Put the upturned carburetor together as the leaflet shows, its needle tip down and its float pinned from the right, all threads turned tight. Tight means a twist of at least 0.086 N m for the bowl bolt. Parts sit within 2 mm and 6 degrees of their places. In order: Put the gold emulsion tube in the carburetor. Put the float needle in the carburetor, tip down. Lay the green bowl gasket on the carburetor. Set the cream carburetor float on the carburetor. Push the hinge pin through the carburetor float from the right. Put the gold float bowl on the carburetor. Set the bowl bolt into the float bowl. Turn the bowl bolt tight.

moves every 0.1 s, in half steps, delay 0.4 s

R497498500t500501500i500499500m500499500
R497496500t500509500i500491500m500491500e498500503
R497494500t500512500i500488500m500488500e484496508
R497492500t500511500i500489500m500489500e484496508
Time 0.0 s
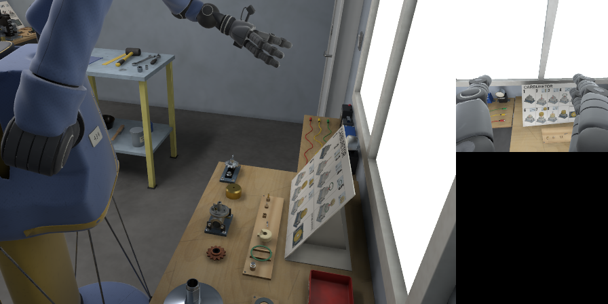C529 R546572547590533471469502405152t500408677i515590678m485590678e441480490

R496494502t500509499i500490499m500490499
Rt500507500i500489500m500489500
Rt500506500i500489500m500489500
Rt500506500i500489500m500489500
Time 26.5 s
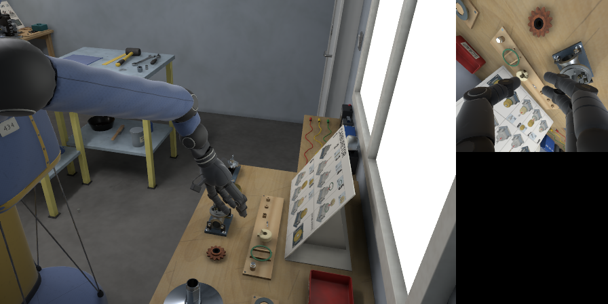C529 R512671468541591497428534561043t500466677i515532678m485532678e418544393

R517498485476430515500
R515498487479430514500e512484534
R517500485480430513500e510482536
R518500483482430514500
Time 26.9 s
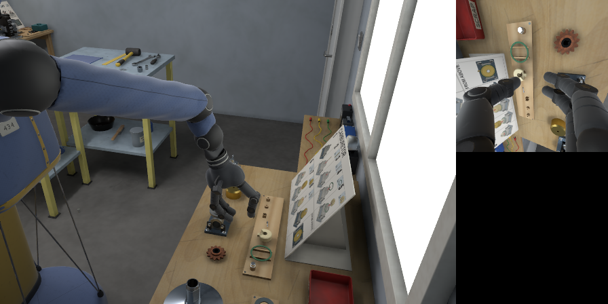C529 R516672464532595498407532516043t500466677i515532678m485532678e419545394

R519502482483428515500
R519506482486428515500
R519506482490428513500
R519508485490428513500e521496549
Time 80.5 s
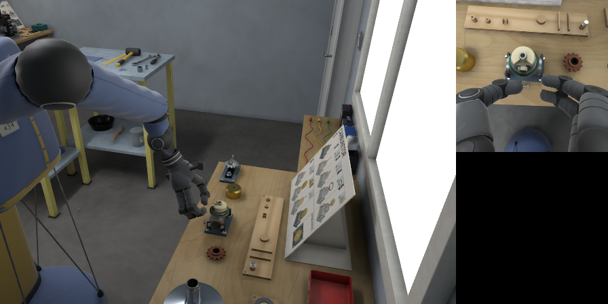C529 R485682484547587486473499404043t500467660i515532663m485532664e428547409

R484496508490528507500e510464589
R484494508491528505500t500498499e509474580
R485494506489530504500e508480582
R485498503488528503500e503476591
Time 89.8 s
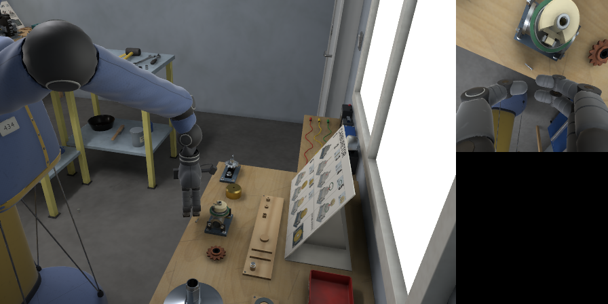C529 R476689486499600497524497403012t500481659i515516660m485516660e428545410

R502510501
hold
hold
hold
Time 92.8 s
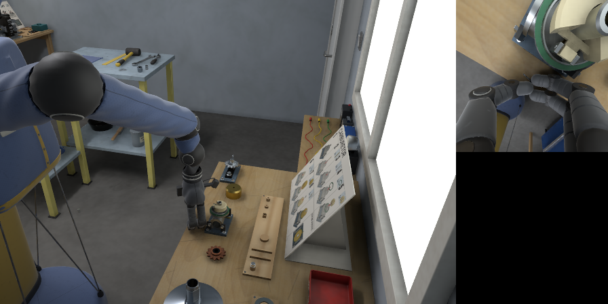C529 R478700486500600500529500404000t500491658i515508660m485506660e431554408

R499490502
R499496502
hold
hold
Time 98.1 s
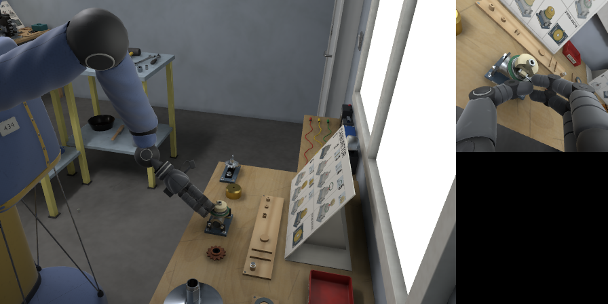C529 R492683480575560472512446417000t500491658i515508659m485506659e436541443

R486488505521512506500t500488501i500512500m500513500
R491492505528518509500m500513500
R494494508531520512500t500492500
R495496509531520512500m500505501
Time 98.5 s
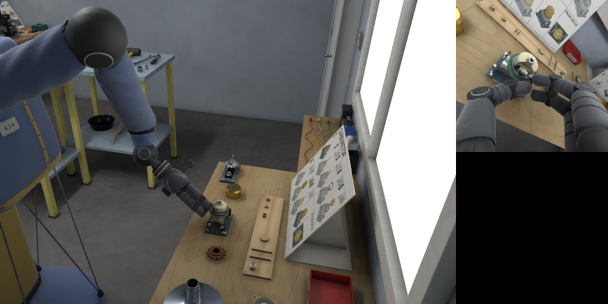C529 R489682480574562473511450414001t500487658i515512660m485510659e434540440

R497496508531520512500e480508427
R497496508530522513500t500499500
R498498509530522513500
R500500510527522514500
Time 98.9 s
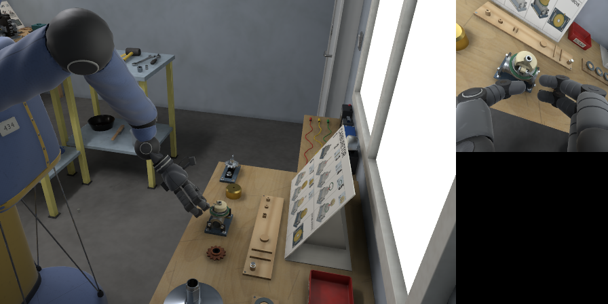C529 R488681481565573478501470404022t500477658i515522660m485522660e431540426

R504504505523520513500
R508506506521518511500
hold
R502498501504502501500
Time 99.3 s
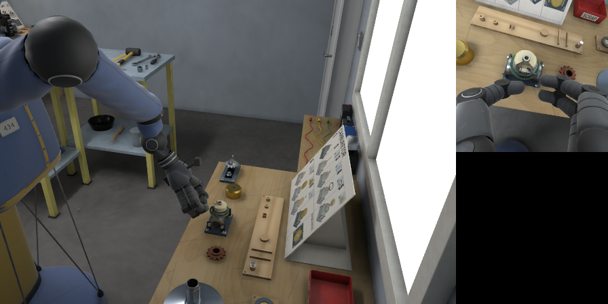C529 R487682483555582485486491401024t500476658i515522660m485523660e428542414

hold
R498496503500500500500
hold
R499498502
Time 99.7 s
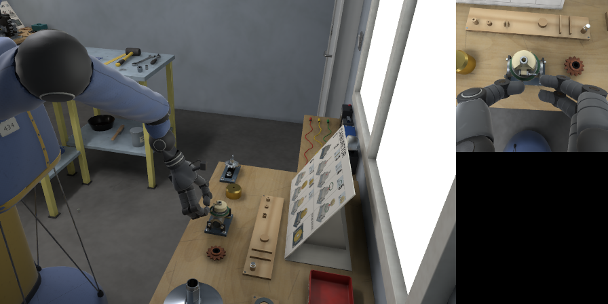C529 R488683483549586489478500403024t500476658i515522660m485523660e427545408

R502504504
R504506508
R503504510
R501502508
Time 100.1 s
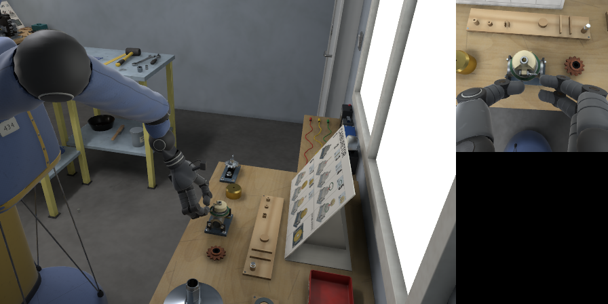C529 R488683483549586489478500403024t500476658i515522660m485523660e427545408

R501498508
R500496507
R500496507
R500496507
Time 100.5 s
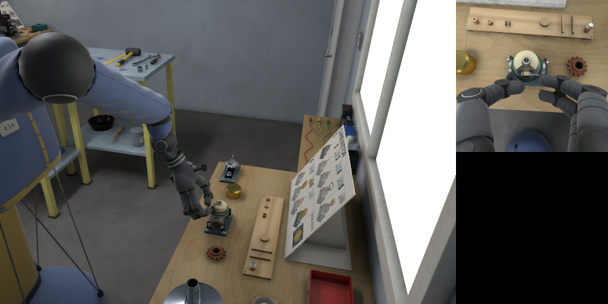C529 R489685485549586489478500403024t500476658i515522660m485523660e428546409

R501494508
R501494508
R501496508
R500498507
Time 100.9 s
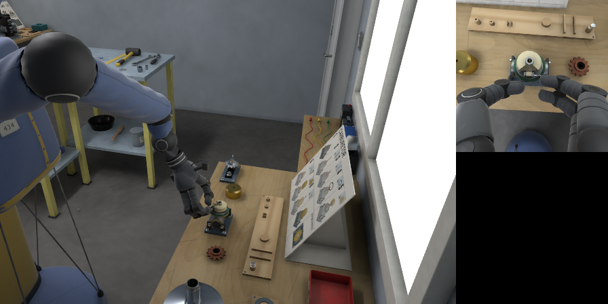C529 R490684486549586489478500403024t500476658i515522660m485523660e429546410

R500498507
R500496507
R498496506
hold
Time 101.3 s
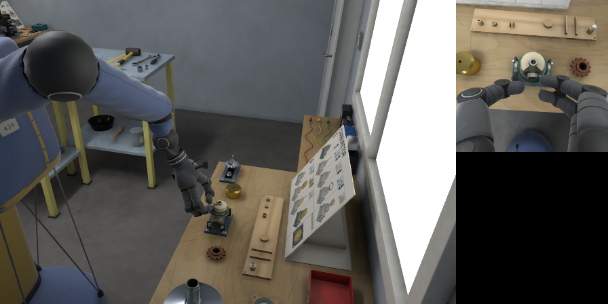C529 R490684487549586489478500403024t500476658i515522660m485523660e429546412

hold
Ri500499500
hold
R494490501t500492500i500509500m500508500
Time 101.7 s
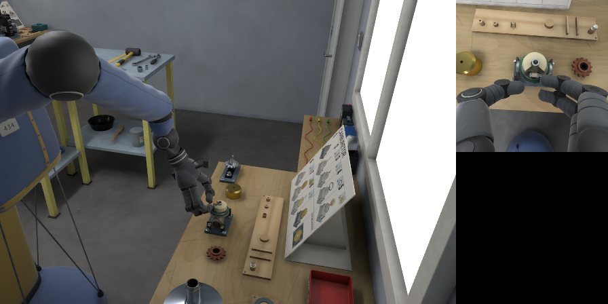C529 R490684488549586489478500403024t500476658i515523660m485523660e429546412

R487478500t500486504i500520507m500517507e491484495
R483458502498498499500t500483512i500521515m500520515
R485436509498496499500t500484515i500514513
R503430525497492498500i500506508m500508508
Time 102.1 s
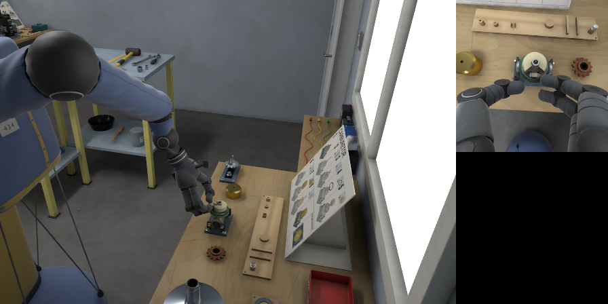C529 R490683488549586489478500403026t500475658i515524660m485524660e429546412

R530438546494488495500i500501503
R550456566492486494500m500501501e511482554
R554476577493484492500e520494566
R552494583492482491500
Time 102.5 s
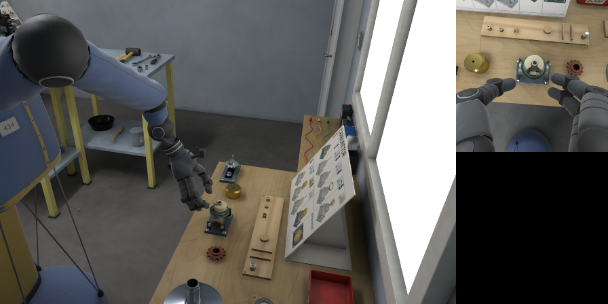C529 R488672490551586490481499402067t500455673i515545674m485544675e425537412

R548508582490482490500
R545522583491482488500
R541532582493482490500
R535544570495484491500
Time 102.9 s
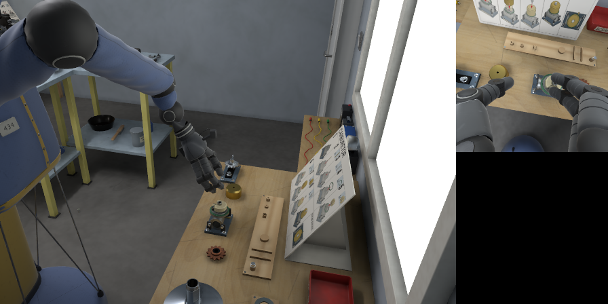C529 R500666506556582491493494400069t500453674i515545676m485545676e429535427

R523558548493488492500e531546554
R515564529e527546544
R507556520498496496500
R501538511
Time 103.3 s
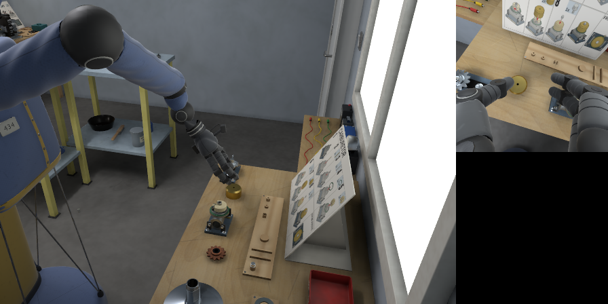C529 R510673522562578493505488401069t500454674i515545676m485545676e436542442

R499516504
R499500502501500498500
hold
hold
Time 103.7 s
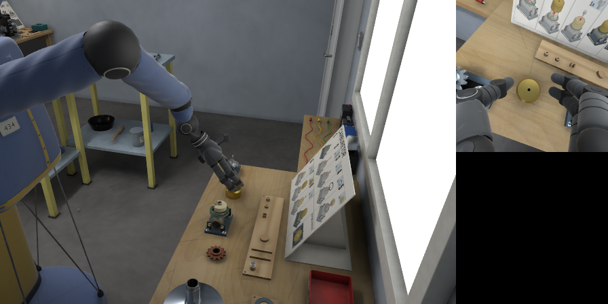C529 R512685527564577493508485401069t500454674i515545676m485545676e440550450

R499518502
R499538502
R499540502
R499530502
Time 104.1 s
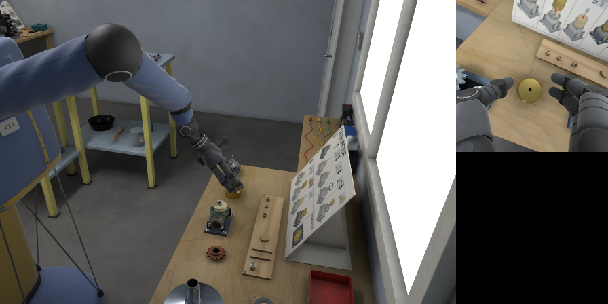C529 R512685527564576494508486401069t500454674i515545676m485545676e440550450

R499512502
hold
hold
hold
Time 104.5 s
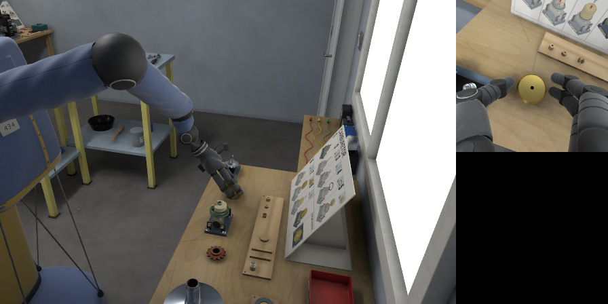C529 R513693527564576494508486401069t500454674i515545676m485545676e443556451

Rt500503496i500495494m500496494
Rt500505493i500495493m500495493
Rt500505492i500495492m500495492
Rt500504493i500496493m500496493
Rt500503495i500496493m500496493
hold
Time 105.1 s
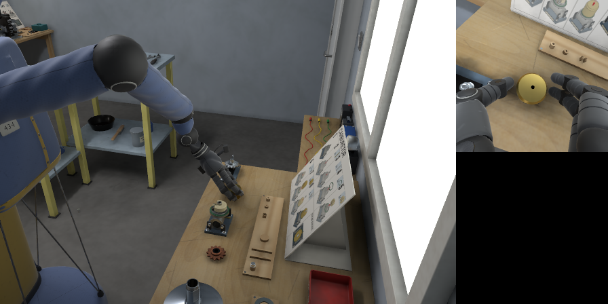C529 R513694527564576494508486401064t500455672i515542673m485542673e443556451

Rt500501501i500501501m500500501
Rt500500505i500500502m500499502
Rt500503505i500498502m500497502
Rt500504503i500496500m500495500
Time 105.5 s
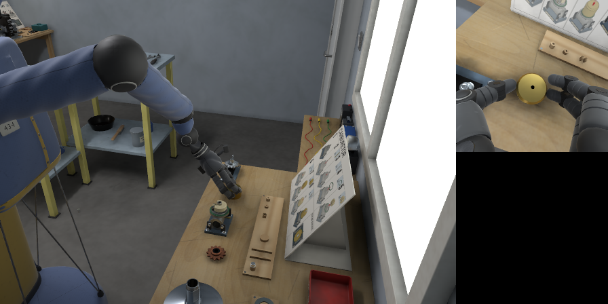C529 R513694527564576494508486401053t500461664i515536663m485537663e443556451

Rt500505500i500495497m500494497
Rt500505495i500496496m500494495
R499500502t500505495i500498497m500494496
Rm500495497
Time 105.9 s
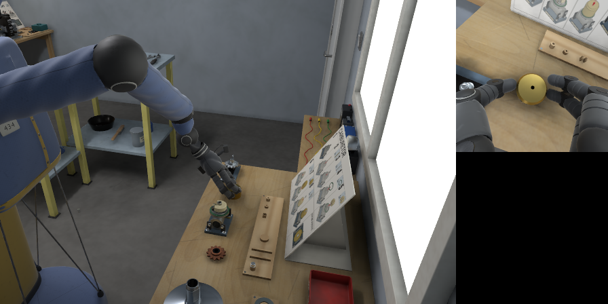C529 R513694527564576494508486401053t500461668i515535665m485537665e443556451

Rt500505495i500500498m500494497
R498494503t500503496i500500498m500495497
R498482503t500502498i500501499m500496498
R497468500t500501499m500496498
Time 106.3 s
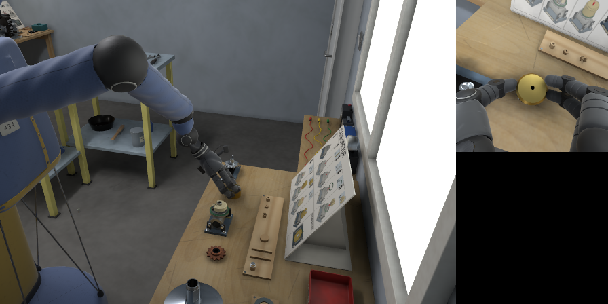C529 R513694527564576494508486401049t500462666i515531661m485537663e443556451

R496452495i500502500
R494436488
R491422478t500502500e474448468
R489416469e469444458
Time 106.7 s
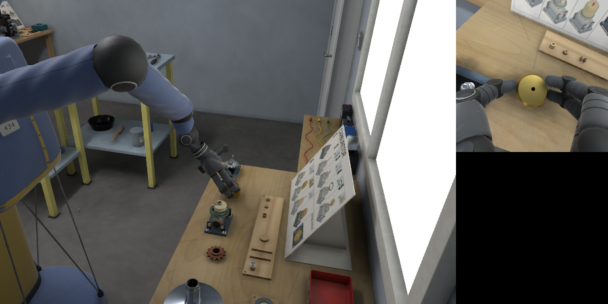C529 R513692527564576494508486401050t500461663i515531660m485537662e442554450

R485424451t500502500e467450442
R481442433e466462426
R479464419e468474417
R477480412t500502499
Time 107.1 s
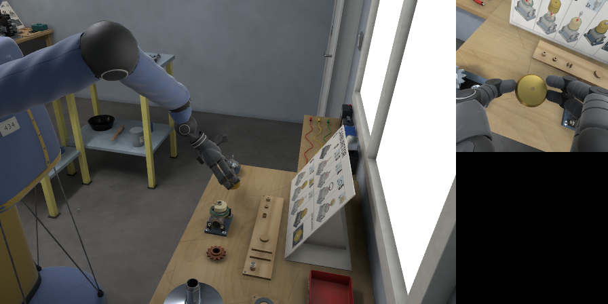C529 R511678523565576494508486401051t500460663i515533660m485536661e436543443

R476490416
R477494425
R480498437
R485504448e481504450
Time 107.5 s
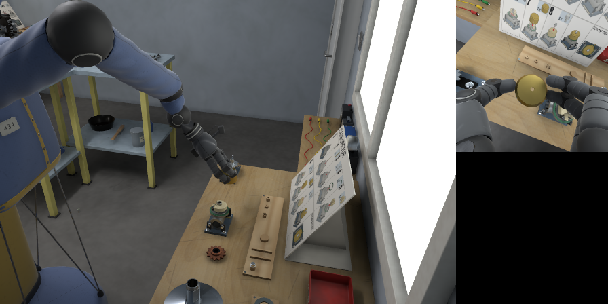C529 R507667505565576494508486401052t500460663i515533660m485536661e429535426

R488510460
R491510473
R494506485
hold
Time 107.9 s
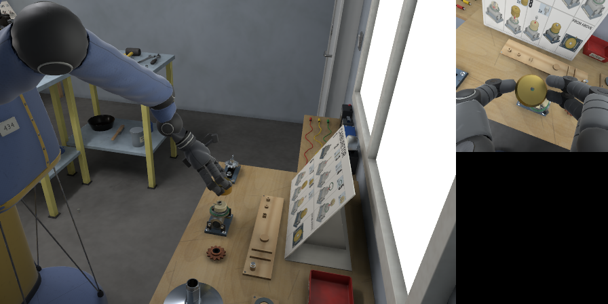C529 R503667491564576494508486401052t500460663i515533660m485536661e423535411

R499498502
hold
hold
R496506502497500500500
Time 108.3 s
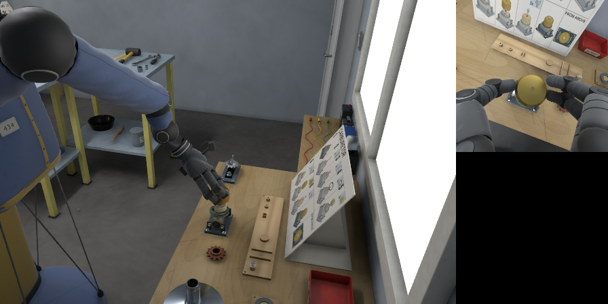C529 R501669485564576494508486401052t500460663i515533660m485536661e422536408

R496514502
R498520503497500500500e516526502
R499522502497500500500e518538493
R499526502e518546486
R499524502e515546484
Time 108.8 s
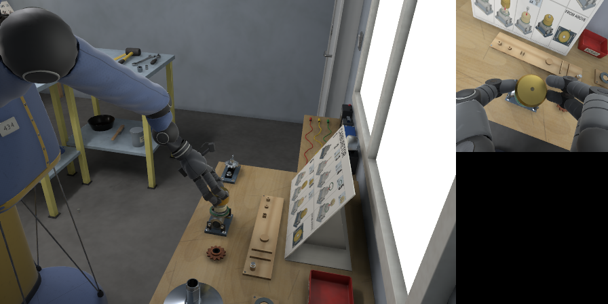C529 R501671485564576493508485401052t500460663i515533660m485536661e423537409

R499518502e511534489
R499510502
R498508503
R496508502
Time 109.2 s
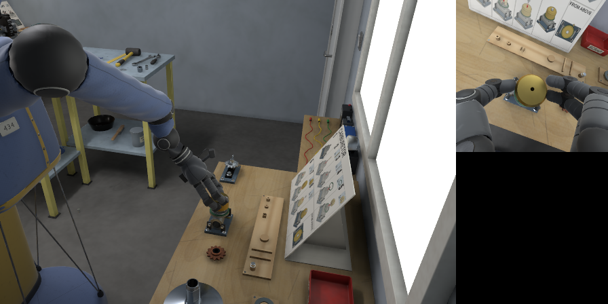C529 R501677485564577492508484402052t500460663i515533660m485536661e426545407

hold
hold
hold
Rt500501499m500499499
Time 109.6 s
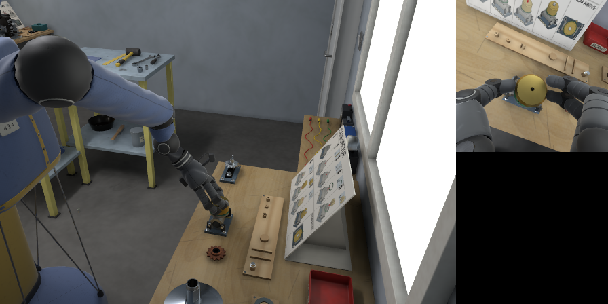C529 R501679485564577492508484402052t500460663i515533660m485536661e428547407

Rt500501500m500499500
Rt500498503i500502501m500502503
Rt500497504i500503503m500503505
Rt500495507i500505506m500502505
Rt500497505i500505507m500503506
Rt500499502i500504506
Rt500502499
R498498503i500501502
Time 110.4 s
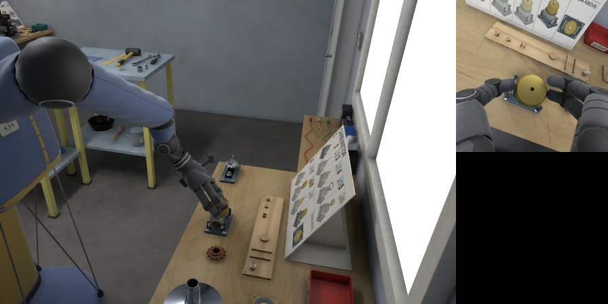C529 R501679485564577492508484402058t500457667i515536663m485539665e428547407

Rt500502498m500499500
R499486502
R499468502
R501448496500502503500
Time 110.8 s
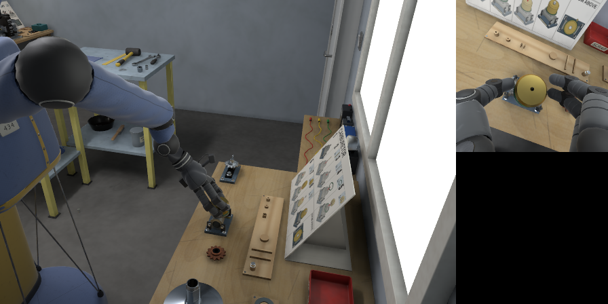C529 R501679485564577492508484402062t500457669i515540669m485541669e428547407

R508430483502504507500
R516438462506506515500e461476450
R526468437510510523500e463498436
R533492424512512527500e472518438
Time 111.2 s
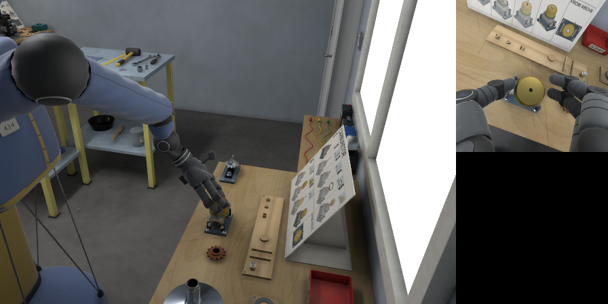C529 R501674485563577492507484402060t500458668i515540669m485541669e425544405

R532508429511512529500
R530512438511514529500
R528512441509514527500
R526514440508514529500
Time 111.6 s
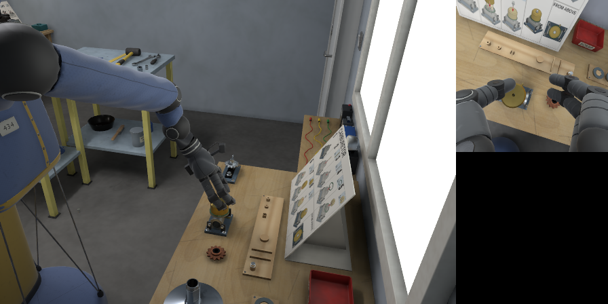C529 R507666472550586494502491400060t500458668i515540669m485541669e417542393

R528516438508516529500
R529520436508516529500
R529530436505516529500
R528542441504514528500e538538532
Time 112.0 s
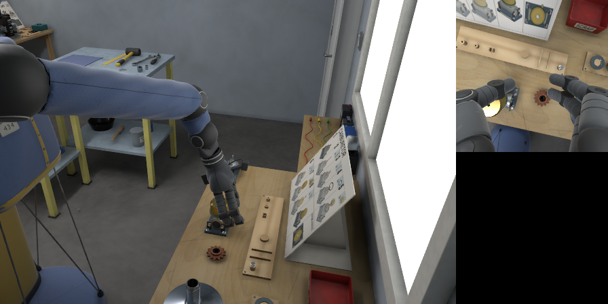C529 R513671456527596497492499400060t500458668i515540669m485541669e417547388

R525552448503512522500
R517552458501508516500
R509548472500504507500
R505532486499502502500
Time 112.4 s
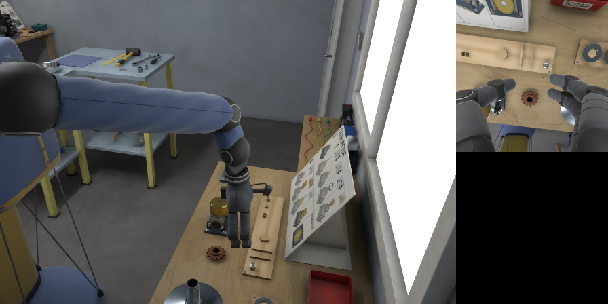C529 R519677444508600500481501402060t500458668i515540669m485541669e422554392

hold
R499498502
hold
hold
